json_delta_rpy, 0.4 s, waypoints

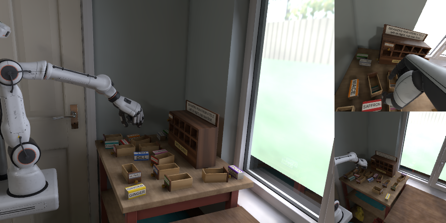R 592 124 151, 15 30 -94, 90 -43 0, 29, tips 22 32 176, 22 102 178, 9 62 104, -14 57 92, -30 56 83. Base. Camera 188 -1279 600, 39 89 -25, 92 -39 3

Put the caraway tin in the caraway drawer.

{"arm": {"position": {"x": -10.9, "y": 10.5, "z": -5.6}, "rotation": {"roll": -0.3, "pitch": 0.2, "yaw": 17.3}, "grip": 0.12, "thumb": {"thumb_x": 0.2, "thumb_y": 5.4, "thumb_z": -0.3}, "index": {"index_x": 0.3, "index_y": -6.5, "index_z": -0.7}, "middle": {"middle_x": 0.0, "middle_y": -0.1, "middle_z": 0.4}, "ring": {"ring_x": 0.0, "ring_y": -0.2, "ring_z": 0.5}, "little": {"little_x": 0.2, "little_y": -0.4, "little_z": 0.2}}}
